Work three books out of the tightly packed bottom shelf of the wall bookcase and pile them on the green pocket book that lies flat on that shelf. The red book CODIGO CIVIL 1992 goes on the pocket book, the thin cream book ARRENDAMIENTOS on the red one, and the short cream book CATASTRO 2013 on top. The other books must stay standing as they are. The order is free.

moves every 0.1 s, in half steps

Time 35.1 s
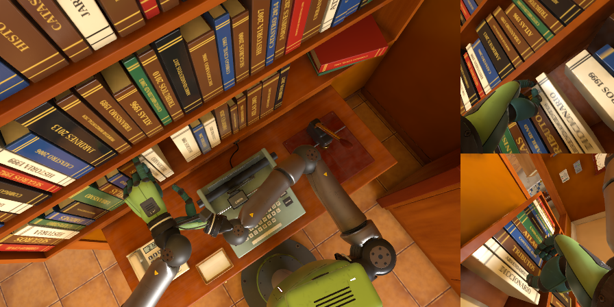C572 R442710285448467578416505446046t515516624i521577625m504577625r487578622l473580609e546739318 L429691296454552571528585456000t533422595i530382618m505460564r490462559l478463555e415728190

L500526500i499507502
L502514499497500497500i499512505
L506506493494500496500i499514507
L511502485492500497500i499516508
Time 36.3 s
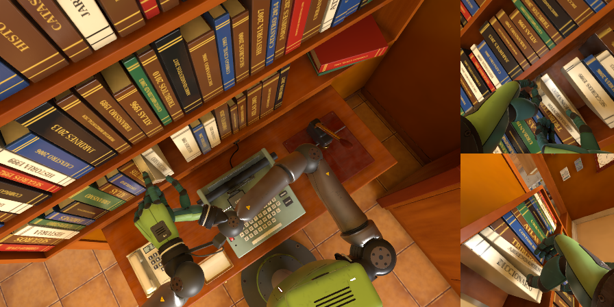C572 R438703291448467579416505446046t515516624i521577625m504577625r487578622l473580609e547736318 L440689279460567563536574444000t533422595i529387620m505460564r490462559l478463555e416721184

R478468535 L508508488i498519505
R481476532e504482498 Li498519505
R489486520 Li498519505
R496496506 Li498519505
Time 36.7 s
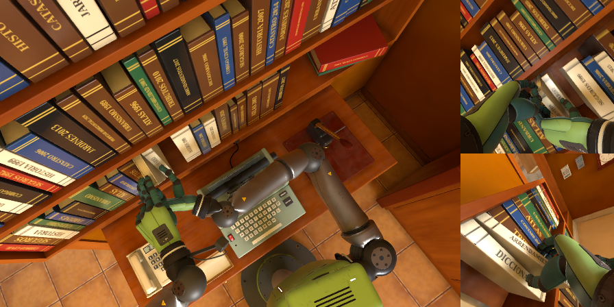C572 R435698296448467578416505446046t515516624i521577625m504577625r487578622l473580609e548732318 L441688278460567562536574443000t533422595i529391621m505460564r490462559l478463555e417720184

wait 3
Li499517505
hold
R496502502 Li499516504
hold
Li498516504
hold
hold
Rt500505500i500495500m500495500r500494500l500496500
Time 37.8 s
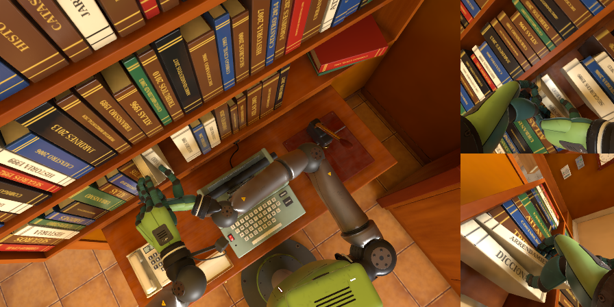C572 R435698296448467578416505446046t515516624i521577625m504577625r487578622l473580609e547733318 L441688278460567563536574444000t533422595i529391622m505460564r490462559l478463555e417720184

Rt500511500i500489500m500489500r500489500l500490500
Rt500512500i500488500m500488500r500488500l500489500 Li499515504
Rt500510500i500488500m500488500r500488500l500489500
Rt500508500i500495500m500495500r500494500l500495500
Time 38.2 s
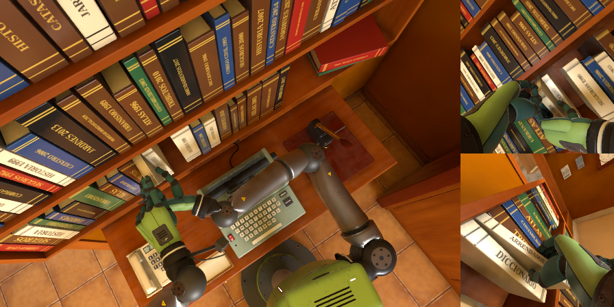C572 R435698296448467578416505446022t515528624i521564625m504564625r487565622l472568610e547733318 L441688278460567563536574444000t533422595i529391622m505460564r490462559l478463555e417720184

Rt500498500i500500499m499500500r500495500l500494500
Rt501509497i500496498m500499498r500497500l500495500
Rt502519494i500490497m500495498 Li499515504
Rt502526490i499487496m501493497r501495498
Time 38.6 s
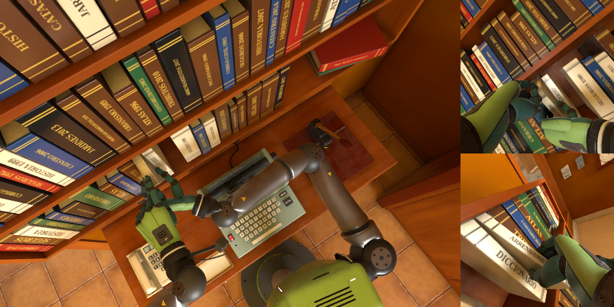C572 R435698297448467578416505446018t516529624i521562625m504562624r487561622l472561610e547733318 L441688278460567563536574444000t533422595i529391622m505460564r490462559l478463555e417720184

Rt502526490i499487496r501494498
Rt502527490i499486496m500493498l500498500 L500498500i498514504
Rt502526491r500495498 L505474491
R499498498495500498500t502525491 L500462474i499512503
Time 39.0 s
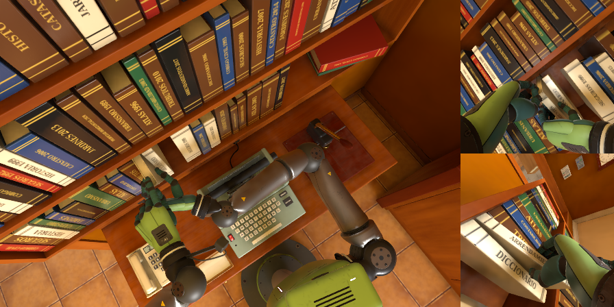C572 R435698297448467578416506446016t515530624i521561625m504561625r488560622l472560610e547732318 L441686277461568561537573442000t533422595i528400625m505460564r490462559l478463555e417719185

R503494492486500493500t502523492i500488496m500494498l501498499 L485466452501500502500i500501500
R505490487482502488500t502520493i500490496m500495498r500496499 L466476434506500504500i501489497
R505488487480502489500t501517495i500491497m500496499r500497499 L457488427508500503500i501487496
R507490491480502489500t500515495i500492497m501497498l499500500 L452494425508500503500e496540417
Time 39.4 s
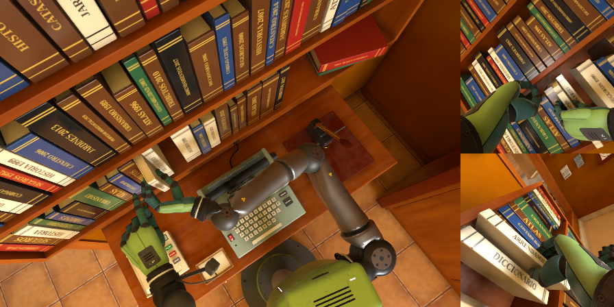C572 R435698295446481582416506446017t517529624i521561625m504561625r487560622l473559609e547728316 L435680264459566564536575445000t533422595i528394623m505460564r490462559l478463555e416722174

R508490493480502489500t498514496m501497499l499501500 L452494425507500506500
R507492491480500489500i499493498 L453494422509500505500
R505494491479500487500t498516495i499492497m500497499r501499500l500499500 L451494423509500505500
R504496494483502490500l501499500 L463496442506500504500
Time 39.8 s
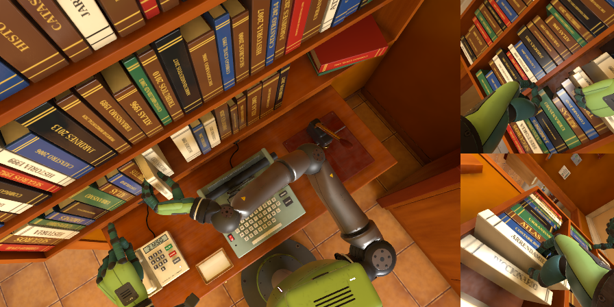C572 R437697293445499584416506446017t518529624i521562625m504561625r487559621l472559609e546724314 L424679248457560567532580450000t533422595i528391621m505460564r490462559l478463555e417732156

Rt497517495i500491497 L484498472
R503498501t497518494m500496498r500498499
Rt497519494i499490497r500497499
hold
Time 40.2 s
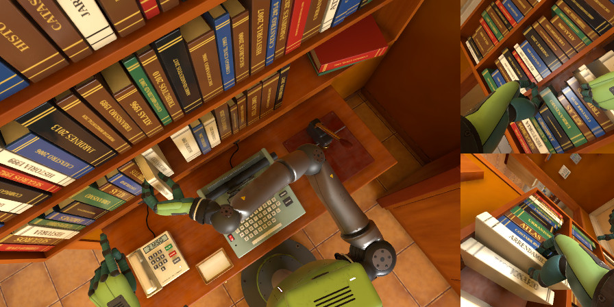C572 R437697293446503584416505446017t517529624i521562625m504561624r488560622l473559609e545723313 L422679244456559568532581451000t533422595i528391621m505460564r490462559l478463555e418734153

Rr500498499 L500500500
hold
R502496499
hold
R502496499
hold
Rt496518494l500499500
Rt497513496i500492498m500497499r500499500
Rt499505499i500497499m500499500l500499500
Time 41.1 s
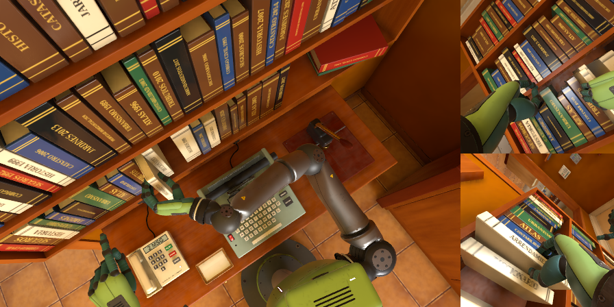C572 R437697293446503584416505446017t517529624i521562625m504561625r487560622l472559609e545723313 L422679244456559568532581450000t533422595i528391621m505460564r490462559l478463555e418734153

Rt500499500i500501500m500501500r500501500l500501500
Rt500499500i500501500m500501500r500501500l500502500
R500500500t500499500i500502500m500502500r500502500l500503500
Rt500498500i500502500m500503500r500503500l500503500
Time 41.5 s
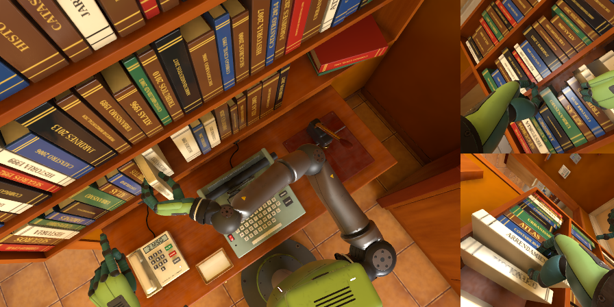C572 R437697293446502584416505446021t517527624i521564625m504563625r487562622l472561609e545723313 L422679244456559568532581451000t533422595i528391621m505460564r490462559l478463555e418734153

Rt499495500i500506500m500506500r500507500l500507500
Ri500506500m500506500r500509500l500511500
Rt499497500m500505500
Rt499499500l500506500
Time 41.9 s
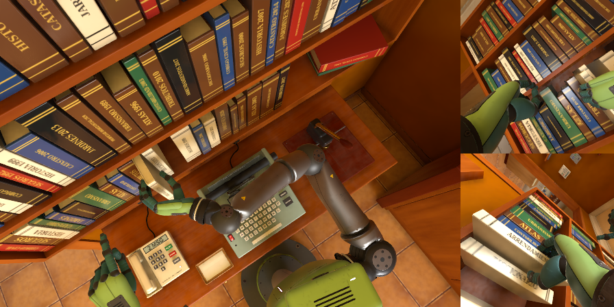C572 R437697293446503584416505446032t516523624i521570625m504570625r487571622l472572609e545723313 L422679244456559568532581451000t533422595i528391621m505460564r490462559l478463555e418734153

R499502503t499500500
R494504511t499500500
R489506520503500501500
R486506523503500503500
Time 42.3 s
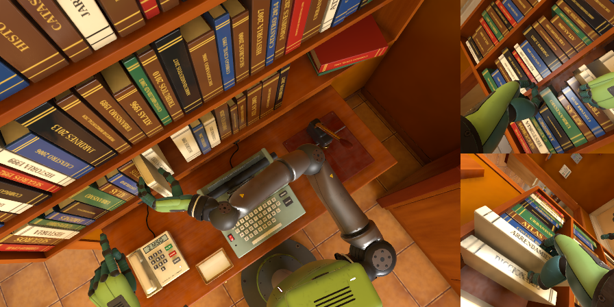C572 R435698296446501584416505446033t515523624i521570625m504571625r487571622l472573609e545724314 L422679244456559568532581451000t533422595i528391621m505460564r490462559l478463555e418734153

R486506523503500503500
R491504515
hold
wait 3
R500500500t500506500i500495500m500495500r500494500l500495500
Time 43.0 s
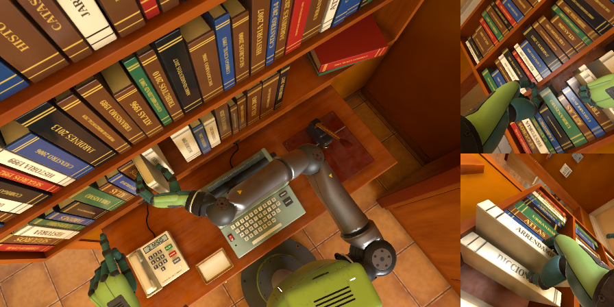C572 R434698298446500584416505446033t515523624i521570625m504571625r487571622l472573609e545725314 L422679244456559568532581451000t533422595i528391621m505460564r490462559l478463555e418734153

Rt500511500i500490500m500490500r500489500l500489500
Rt500507499i500497499m500499500r500494500l500494500
Rt501515496i500493498m500498499r500497500l500496500
Rt502523491i500489496m500497498
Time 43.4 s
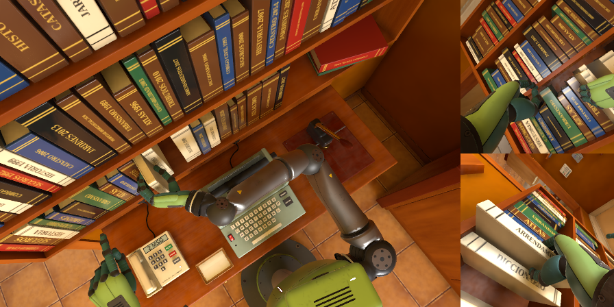C572 R434698298446500584416505446019t515531624i521565625m504566625r487564622l472565609e545725314 L422679244456559568532581451000t533422595i528391621m505460564r490462559l478463555e418734153

Rt502523491i499486496m500494498r501494498
R506492493494500496500t503524491i499484495m501493498l500498500
R512476482485500489500i499483495m501492498r501493498l500498500
R516464472477502486500t502524490r500495498
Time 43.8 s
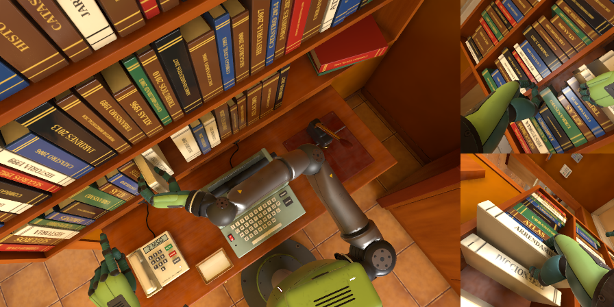C572 R435697297446507584416506446016t517533624i521564625m504564624r488562621l472563609e545723313 L422679244456559568532581450000t533422595i528391621m505460564r490462559l478463555e418734153

R516460472472502484500m500494498
R515464474469502482500t500523491i500485495e494450470
R516468476469502482500e502442469
R525476462472502485500t500521492i499486495m500495498r501496499e515438472
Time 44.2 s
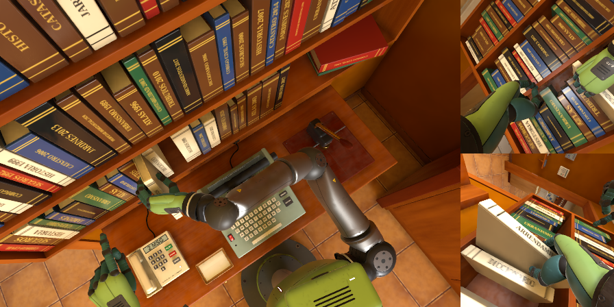C572 R438691291450533580416505446016t517533624i522564625m504564625r487562621l472563609e544712306 L422679244456559568532581450000t533422595i528391621m505460564r490462559l478463555e418734153

R540486440479502487500t500520493r501497499e522442476
R551494423485502491500t499519493i499487496e518456482
R554498415491502495500m500496498e511470485
R559500428495500493500t499518493e513476488
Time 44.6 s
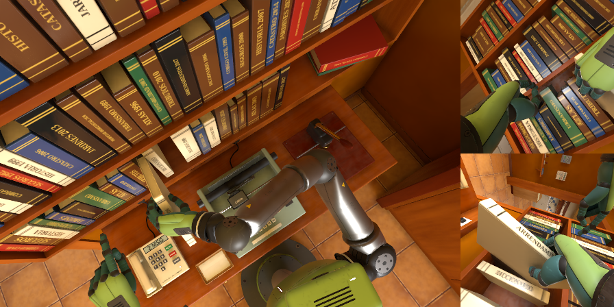C572 R449690275454546576416505446017t517532624i521564625m504564625r488562621l472562609e547702302 L422679244456559568532581450000t533422595i528391621m505460564r490462559l478463555e418734153

R566502449498500490500i499488496e521478498
R576502486505498485500
R586504525513496479500t498519493i499486495m500495498
R592506551516496476500
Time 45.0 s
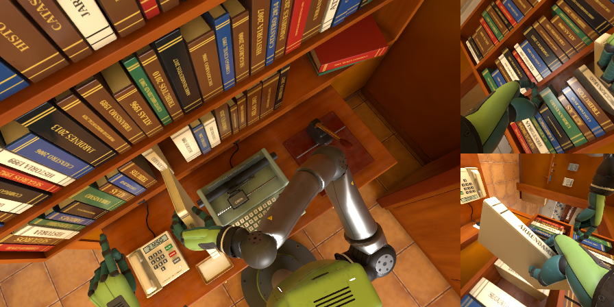C572 R465691271457547577418516445017t517533623i521565625m504564625r488562621l472562609e554699305 L422679244456559568532581451000t533422595i528391621m505460564r490462559l478463555e418734153

R596506560517496473500t498520492
R593506559516496472500
R593506559519496473500
R593508559519496473500
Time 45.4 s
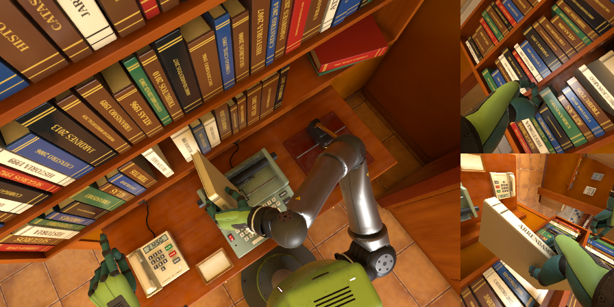C572 R486693284463544582426539446016t517533623i521565625m504564625r488562621l472562609e568700313 L422679244456559568532581451000t533422595i528391621m505460564r490462559l478463555e418734153

R593508559519496473500i500484495m500494498e574504524
R591508560519496473500t497520493e593494516
R590508562520498475500e598496512
R590510562518496475500t496520492e600500507
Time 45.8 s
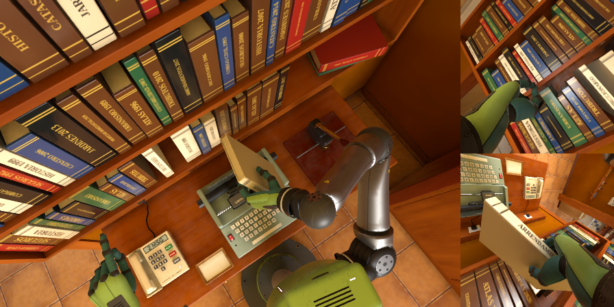C572 R507695297468538587437560451016t518533624i522566625m504564625r488562621l472562609e587701317 L422679244456559568532581451000t533422595i528391621m505460564r490462559l478463555e418734153

R588510561518496475500e603502499
R592510562520496475500t496519493e602506495
R591512560520496475500e590518498
R588512561520496475500t495517493i499484495e589522491
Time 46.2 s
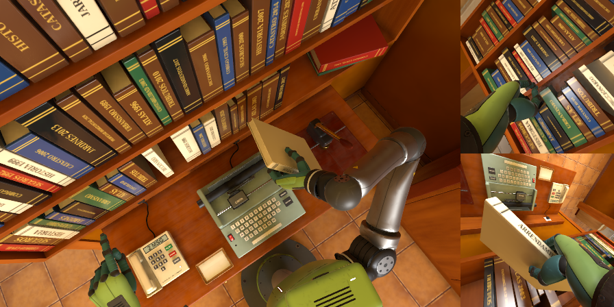C572 R527698311471530591452577459016t518533624i522566625m504564625r488562621l472562609e609703317 L422679244456559568532581451000t533422595i528391621m505460564r490462559l478463555e418734153

R589512563521496476500i499485495r500498500e587528490
R590514562521496476500e579538493
R588516561521496476500e573546494
R587516564521496476500t495518493i499484495r500498499e571550493
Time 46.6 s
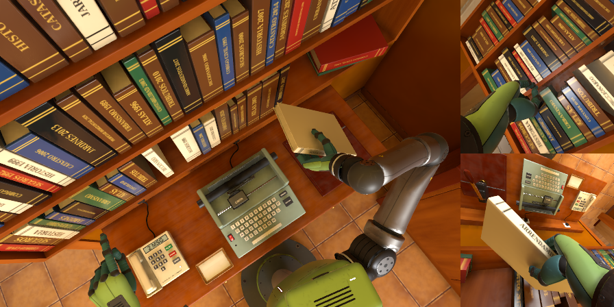C572 R546701325472521594468590471016t517534623i521566625m504564625r488561621l472562609e628712315 L422679244456559568532581450000t533422595i528391621m505460564r490462559l478463555e418734153

R587514564521496476500e568552487
R586514567521496476500
R581516566520496479500
R581518571520496479500
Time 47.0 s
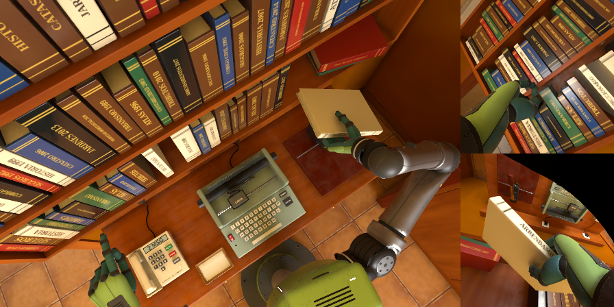C572 R565704340472511595484597483016t517534623i521566625m504564625r488561621l472562609e643724312 L422679244456559568532581451000t533422595i528391621m505460564r490462559l478463555e418734153

R577516572518498480500t494518493i500483495m501494497
R575514573518498480500
R573514574517496482500
R576516575517496482500
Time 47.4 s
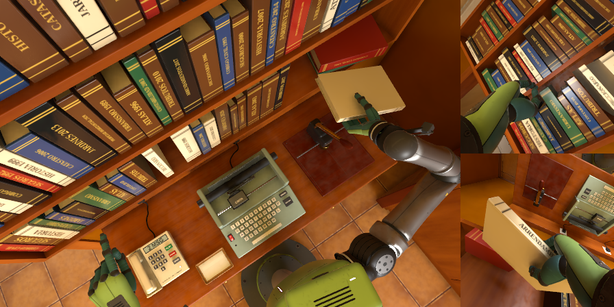C572 R582708356470504595498600495016t517534623i521566626m504564624r488561621l472562609e654736306 L422679244456559568532581451000t533422595i528391621m505460564r490462559l478463555e418734153

R576516575518498482500
R558510558515498485500t493518493r500499500
R528502525
R503498503
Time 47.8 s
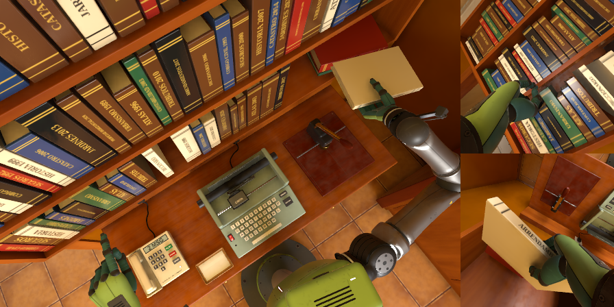C572 R595711368469499595508600504016t517534623i521566626m504564624r487561621l472562609e661743300 L422679244456559568532581450000t533422595i528391621m505460564r490462559l478463555e418734153

R495496498
hold
R498496501501500497500
R495496504
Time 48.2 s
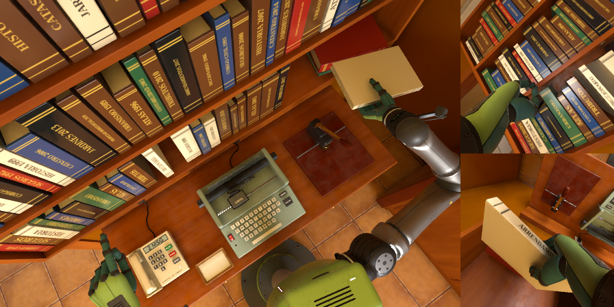C572 R594711368469499595508600504016t516533623i521566626m504564624r487561621l472562609e660743300 L422679244456559568532581450000t533422595i528391621m505460564r490462559l478463555e418734153

R487500531503500497500
R479504560505498496500
R476506574
R476504573503500497500
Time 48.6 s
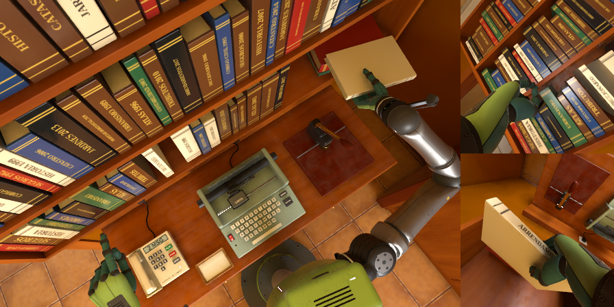C572 R590712379468498595510599505016t516533623i521566626m504564624r487561621l472562609e657741304 L422679244456559568532581450000t533422595i528391621m505460564r490462559l478463555e418734153

R477504566505500496500
R478506563
R482508551503500497500e482488514
R487510536t493518493r500497499
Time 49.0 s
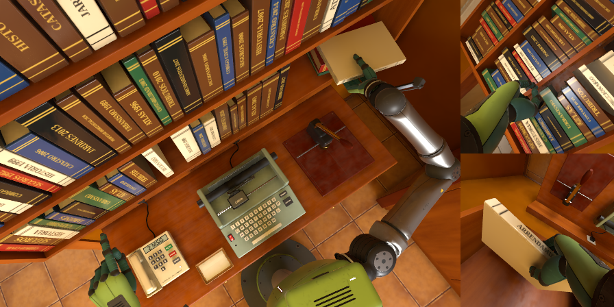C572 R585714393468498595512599507016t516533623i521566626m504564624r487561621l472562609e651739309 L422679244456559568532581450000t533422595i528391621m505460564r490462559l478463555e418734153

R493512520
R497514510
R500510504i500486496r501498500
hold
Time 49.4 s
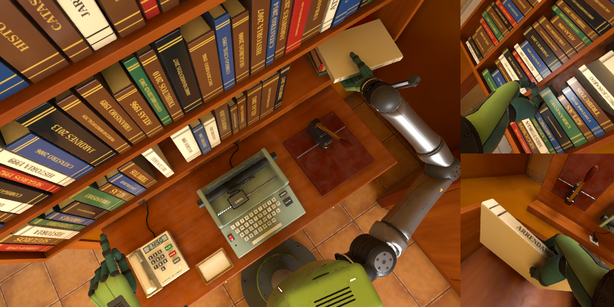C572 R585716395468497595513599507016t515532624i521564625m504563624r487561621l472562609e651739309 L422679244456559568532581451000t533422595i528391621m505460564r490462559l478463555e418734153

hold
hold
R500498500
hold
Ri499485495r500497499
hold
R500498500
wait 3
R500500500500500500500t496513496i500489497m500496499r500498499
Rt499504499i500497499m500499500r500499500
Rt500499500i500501500m500501500r500501500l500501500
Rt500499500i500501500m500501500r500502500l500502500
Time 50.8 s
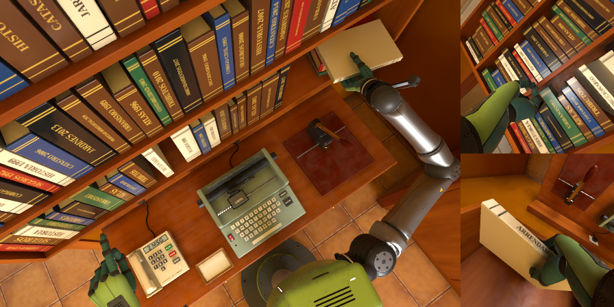C572 R585716395468497595512599507020t515531624i521566625m504565624r487562622l472563609e651739309 L422679244456559568532581451000t533422595i528391621m505460564r490462559l478463555e418734153

Rt499498500i500502500m500502500r500502500l500503500
Rt499498500i500502500m500502500r500503500l500503500
Rt500493500i500505500m500506500r500507500l500507500
Rt500493500i500506500r500508500l500509500
Ri500506500m500503501
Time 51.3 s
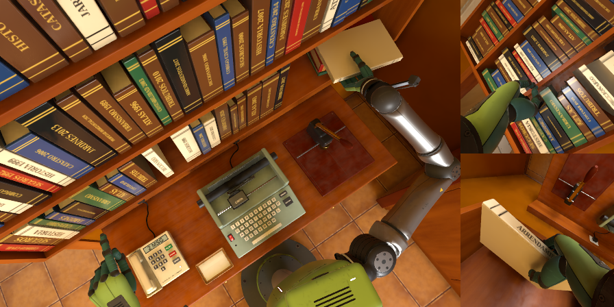C572 R585716395468497595513599507031t515525624i521571625m504570625r487570622l472571610e651739309 L422679244456559568532581451000t533422595i528391621m505460564r490462559l478463555e418734153

hold
R500502496
R507504475
R516506455i500498500
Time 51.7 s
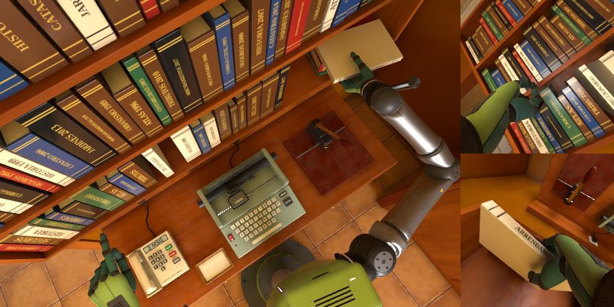C572 R585717393468497595513599507035t515523624i521575625m504571625r487572622l472574609e653740308 L422679244456559568532581450000t533422595i528391621m505460564r490462559l478463555e418734153

R521504442i500497500
R521500442498498501500
R524494449497498503500
R531484466495500509500
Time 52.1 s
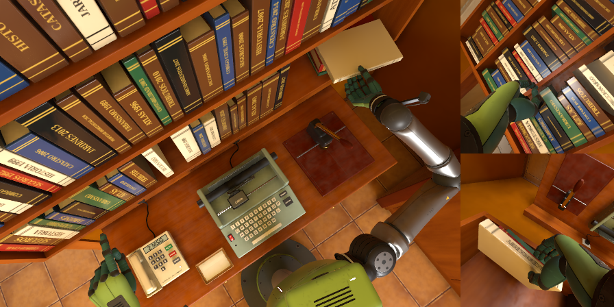C572 R590717381467498594512599507033t515523624i521572625m504571625r487572622l472574609e659743302 L422679244456559568532581451000t533422595i528391621m505460564r490462559l478463555e418734153

R539470490492502516500
R540464514490502517500
R522474532492502512500
R498488542
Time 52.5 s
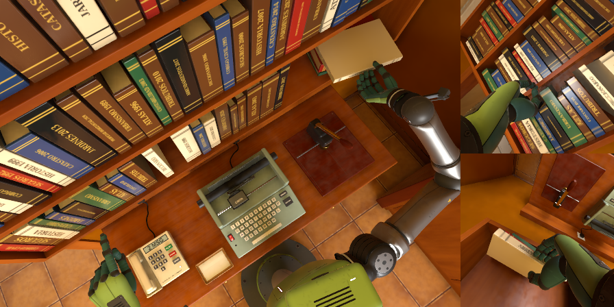C572 R598711382468500595501600500033t515523624i521572625m504571625r487572622l472574609e659742302 L422679244456559568532581451000t533422595i528391621m505460564r490462559l478463555e418734153

R485496547501500502500m500501500
R483500548
R485500547
R484500545
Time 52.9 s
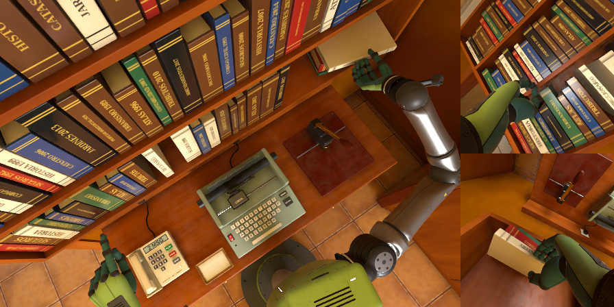C572 R594710393468500595500600500034t515523624i521572625m504571625r487572622l472574609e654740307 L422679244456559568532581451000t533422595i528391621m505460564r490462559l478463555e418734153

R487500536
R491500525
R496500512500502500500
Ri500499500
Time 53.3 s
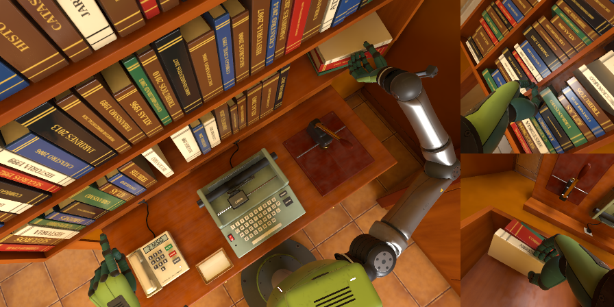C572 R592710398469500595500600500034t515523624i521572625m504571625r487572622l472574609e651739309 L422679244456559568532581451000t533422595i528391621m505460564r490462559l478463555e418734153

hold
hold
R512498461499498507500t500496500i500504500m500504500r500503500l500503500 L532508530
R522496422496496512500t500490500i500510500m500511500r500509500l500508500 L563518559503500501500
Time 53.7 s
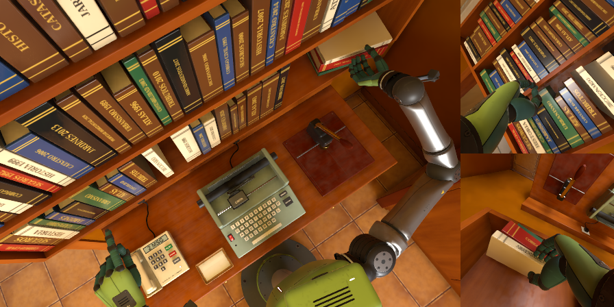C572 R594710392468500595497600499038t515521624i521573625m504574625r487574622l472576610e653739308 L427680249457559568532581451000t533422595i528391621m505460564r490462559l478463555e417733155

R520496412496494517500t500487500i500513500m500513500r500512500l501510500 L579520571
R495500420495492519500i500509500m500509500 L574520569
R462504429493490525500m500503500l500505500 L572520570501500502500e499458576
R437508437492488529500 L574520569e504456578
